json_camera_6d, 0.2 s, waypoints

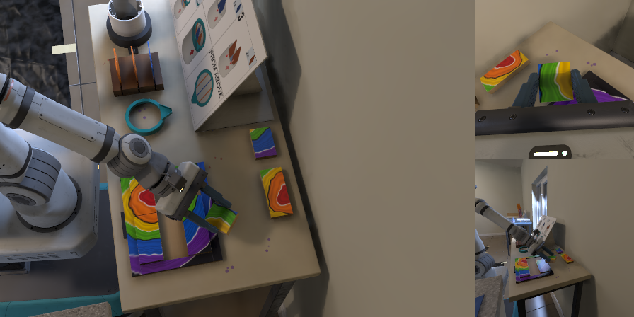R -40 117 1125, 75 55 37, -47 83 -30, 48. Camera 1138, 4 -43 -90
{"arm": {"position": [-0.040, 0.117, 1.125], "rotation": [0.474, -0.046, -0.879, -0.466, 0.834, -0.295], "gripper": 0.048}}

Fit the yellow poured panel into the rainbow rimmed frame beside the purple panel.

{"arm": {"position": [-0.063, 0.091, 1.137], "rotation": [0.357, 0.080, -0.931, -0.642, 0.745, -0.182], "gripper": 0.038}}
